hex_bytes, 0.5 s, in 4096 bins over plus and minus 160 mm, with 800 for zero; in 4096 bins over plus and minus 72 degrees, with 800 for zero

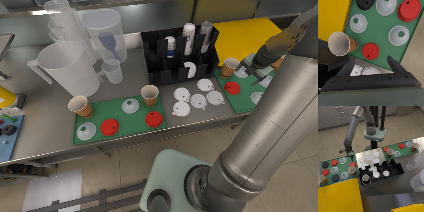R 450 525 477, 14 96 25, 58 12 -80, 97. Base. Head 20 60. Camera 671, 0 87 50, 100 0 0

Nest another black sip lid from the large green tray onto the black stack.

C7BB7B9A57F684775D1DA800800800800800
